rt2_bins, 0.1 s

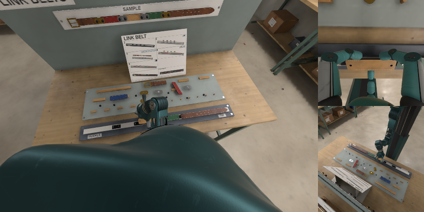R 323 170 25, 0 -1 -100, -1 -100 1, 47, tips 0 -32 140, 26 15 138, -28 16 139. Base. Head 19 62. Camera 90 21 713, 44 15 -89, 33 -95 0

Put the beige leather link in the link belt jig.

0 127 128 127 128 128 128 200 128 128 128 128 128 128 128 128 128 128 128 128 128 128
